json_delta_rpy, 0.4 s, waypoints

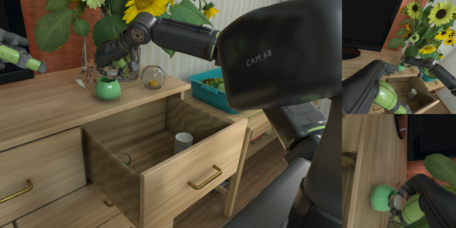R 716 -208 1206, 46 -41 -79, 66 75 0, 20, tips 15 22 124, 15 69 125, 6 45 63, -10 43 56, -22 42 51. L 439 107 1376, -10 -90 -42, -99 12 -3, 96, tips 15 12 123, 21 -106 124, 4 -106 125, -13 -107 122, -28 -104 102. Camera 10 227 1494, 62 -63 -46, -69 -72 6

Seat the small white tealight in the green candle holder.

{"right": {"position": {"x": 29.4, "y": 3.6, "z": -5.9}, "rotation": {"roll": -0.7, "pitch": -1.3, "yaw": 1.0}, "grip": 0.05, "thumb": {"thumb_x": 0.5, "thumb_y": 10.8, "thumb_z": -2.3}, "index": {"index_x": 1.2, "index_y": -10.0, "index_z": -2.1}, "middle": {"middle_x": 0.0, "middle_y": 0.0, "middle_z": -0.1}, "ring": {"ring_x": -0.1, "ring_y": 0.3, "ring_z": -0.3}, "little": {"little_x": 0.7, "little_y": -0.9, "little_z": 0.8}}, "left": {"position": {"x": 0.3, "y": 0.3, "z": -0.2}, "rotation": {"roll": 0.0, "pitch": -0.1, "yaw": 0.0}}}
